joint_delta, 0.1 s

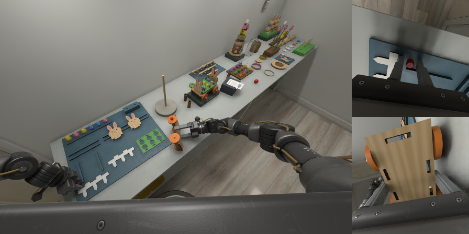R joints 49 24 -93 59 -12 50 -53, 502 -27 74, -8 98 -18, 2 -18 -98, 99. L joints 64 76 -122 113 -36 -25 64, 255 485 23, 0 0 -100, 79 61 0, 30. Torso joints 814. Base. Camera 123 -2 750, 59 -2 -81, -3 -100 0

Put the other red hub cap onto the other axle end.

R500501500501500500500490 L500500500500500500500470 B500500500
